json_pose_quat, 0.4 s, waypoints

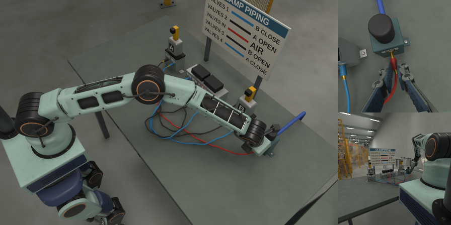R 665 -415 67, 43 1 -90, 1 -100 0, 12. Base. Camera 79 -606 1008, 35 47 -81, 80 -59 0
{"arm": {"position": [0.665, -0.415, 0.067], "rotation": [0.004, -0.975, -0.004, -0.221], "gripper": 0.012}, "base": [0.000, 0.000, 0.000]}

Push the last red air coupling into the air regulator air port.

{"arm": {"position": [0.675, -0.415, 0.068], "rotation": [0.000, -0.974, -0.005, -0.225], "gripper": 0.007}}
